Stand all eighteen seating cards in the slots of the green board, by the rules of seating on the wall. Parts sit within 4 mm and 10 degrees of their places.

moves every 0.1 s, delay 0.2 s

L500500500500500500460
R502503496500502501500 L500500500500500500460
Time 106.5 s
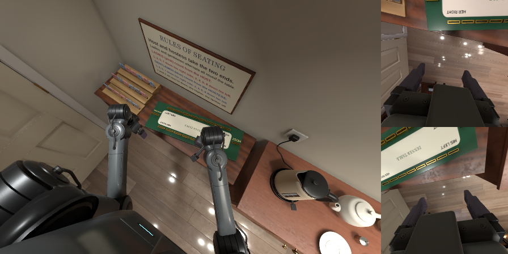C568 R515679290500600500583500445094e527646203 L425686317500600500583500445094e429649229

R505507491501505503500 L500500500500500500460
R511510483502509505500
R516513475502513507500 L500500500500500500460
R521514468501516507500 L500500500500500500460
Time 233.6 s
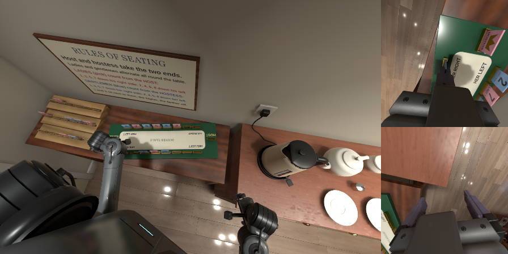C569 R556687225500600500525500403094e534643139 L405704291500600500497500600002e430646213

hold
hold
hold
hold
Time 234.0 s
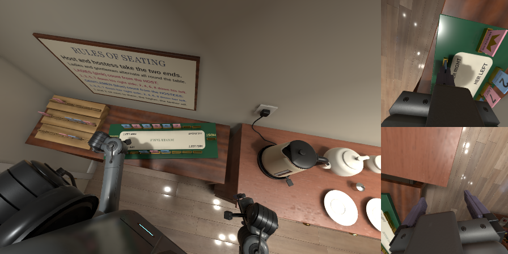C569 R556687225500600500525500403094e534643139 L405705291500600500497500600009e431646213

hold
hold
hold
hold
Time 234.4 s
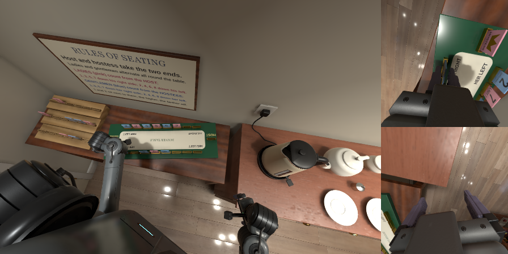C569 R556687225500600500525500403094e534643139 L405705291500600500497500600020e431646213

hold
hold
hold
hold
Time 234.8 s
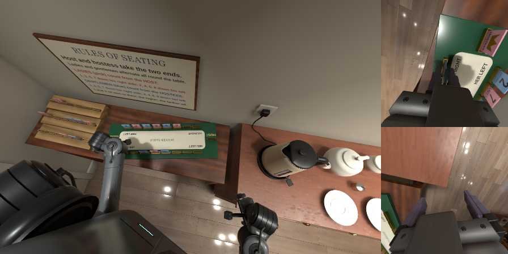C569 R556687225500600500525500403094e534643139 L405705291500600500497500600020e431646213

L500493500
L499484501
L495475503
L492471506500501500500
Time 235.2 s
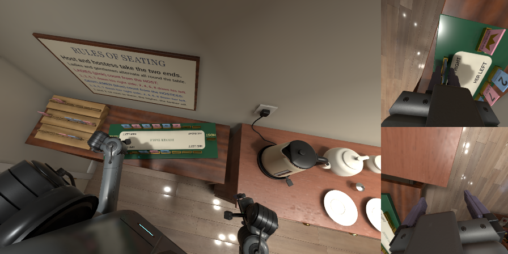C569 R556687225500600500525500403094e534643139 L404701291500600500497500600020e426645211

L482474514500503500500
L471481523500504499500
L464487529500504499500
L462491531500504500500
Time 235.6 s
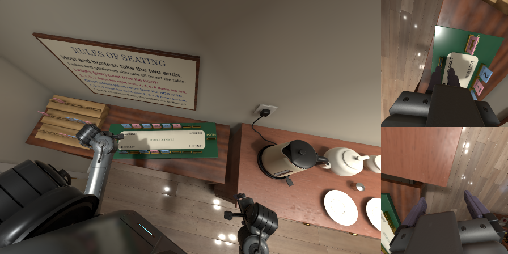C569 R556687225500600500525500403094e534643139 L396691297500600500501500600020e413644216

L461495531500504500500
L460497531500505500500
L460498531500505501500
L460499531500505501500
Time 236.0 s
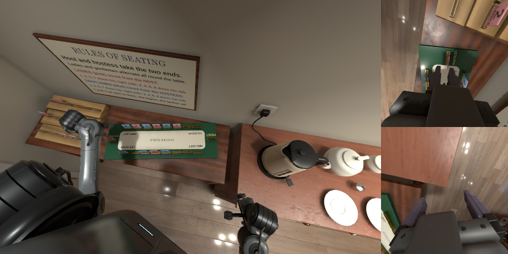C569 R556687225500600500525500403094e534643139 L379688310501600500508500600020e410647233

L461500531500505501500
L461500530501504501500
L463500528501504500500
L467500525500504500500
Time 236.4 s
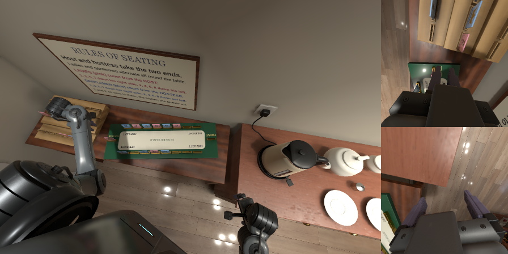C569 R556687225500600500525500403094e534643139 L361688323500600500515500599020e406646252

L476500519500503501500
L485500512
L493501505
hold
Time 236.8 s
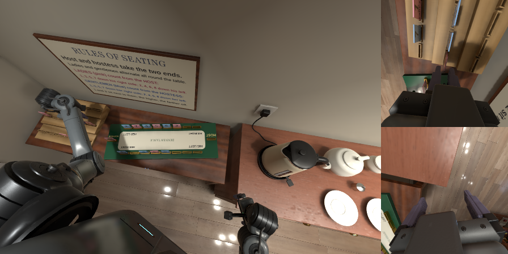C569 R556687225500600500525500403094e534643139 L350688332501600500519500598020e404642265

L500500500
hold
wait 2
L500510500500501500500
L500520500
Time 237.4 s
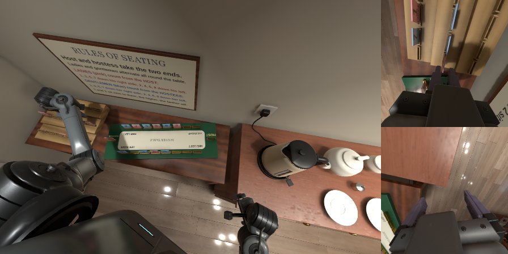C569 R556687225500600500525500403094e534643139 L350688332500600500519500598020e403642266

L501523500
L500521500
L500517501
L500511500
